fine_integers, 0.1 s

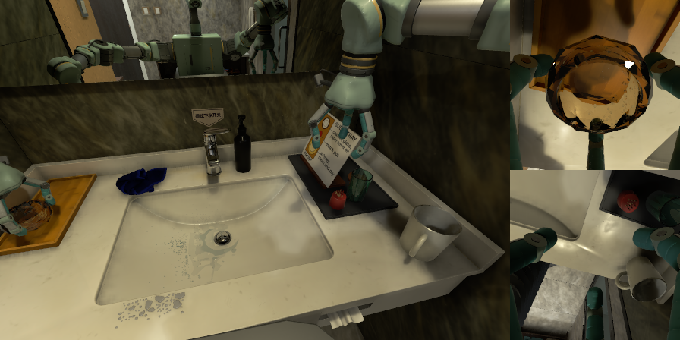R 520 -277 254, 0 -1 -100, -16 -99 1, 80, tips 0 -48 146, 41 24 147, -42 24 146. L 602 496 71, 0 -1 -100, 78 -63 0, 94, tips 0 57 147, 45 -24 147, -50 -27 147. Base. Head -10 36. Camera 113 -14 503, 79 -14 -59, -17 -98 0
52011,-27704,25357,31242,-2472,75,8023,0,-4799,14646,4139,2423,14656,-4186,2427,14637,60240,49602,7089,28294,13462,-117,9366,0,5699,14682,4471,-2359,14675,-5005,-2718,14700,0,0,0,-1738,6279

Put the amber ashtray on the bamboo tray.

51996,-27724,25359,31262,-2474,71,8033,0,-4828,14698,4169,2394,14713,-4145,2418,14621,60341,50706,5492,28334,13461,-17,7921,-100,3751,14559,2218,-1027,14180,-2544,-1275,14397,3,-8,-7,-1729,6282
